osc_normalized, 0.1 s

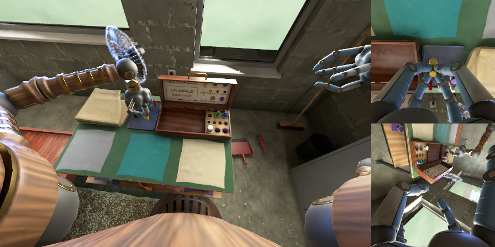R 609 -503 1242, 17 81 -56, 67 33 67, 40, tips 0 -30 179, 146 0 157, 0 30 179, -146 0 157. L 578 272 975, 0 0 -100, -69 72 0, 14, tips 0 17 178, 17 0 179, 0 -16 179, -16 0 179. Camera 104 2 1630, 53 4 -85, 7 -100 0

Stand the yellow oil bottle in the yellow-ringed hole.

[0.000, 0.000, 0.000, 0.000, 0.000, 0.000, 0.59, 0.000, 0.000, 0.000, 0.000, 0.000, 0.000, 0.000, 0.000, 0.000, 0.000, 0.000, 0.000, 0.017, -0.124, 0.001, 0.000, 0.000, 0.000, 1.00, 0.000, 0.000, 0.000, 0.000, 0.000, 0.000, 0.000, 0.000, 0.000, 0.000, 0.000, 0.000]
